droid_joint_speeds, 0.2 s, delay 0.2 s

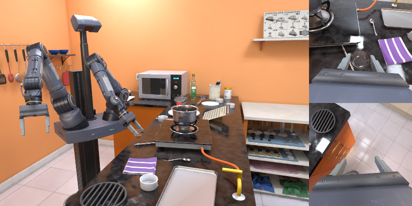R joints 33 0 5 109 -20 38 0, 408 -447 1070, 40 -15 -91, -34 -94 0, 88. L joints -75 61 -52 112 -40 21 105, 487 63 963, 61 35 -71, 50 -87 0, 59. Torso joints 546. Base. Camera 1495 -641 1430, -75 61 -24, 64 77 -1

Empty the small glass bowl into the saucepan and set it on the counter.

[0.00, 0.00, 0.01, 0.00, -0.01, 0.00, 0.02, 0.20, 0.00, 0.00, -0.01, 0.01, 0.00, -0.01, 0.00, 0.52, 0.000, 0.134, -0.246, 0.42]
